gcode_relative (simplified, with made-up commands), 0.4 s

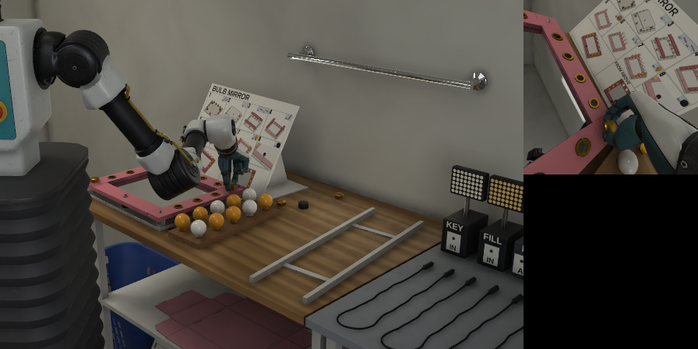R 493 -443 58, 0 0 -100, 97 -24 0, 17, tips 14 31 124, 24 60 125, 7 65 126, -10 40 59, -21 39 54. Base. Camera -1443 -607 779, 94 3 -34, 3 -100 -1

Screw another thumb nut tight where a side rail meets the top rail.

G91 G1 X-0.2 Y0.0 Z-0.5 A-0.1 B0.0 C-12.7 S0.1
M100 (ring) 0.1 0.8 -1.4
M100 (little) -0.4 1.1 -0.9
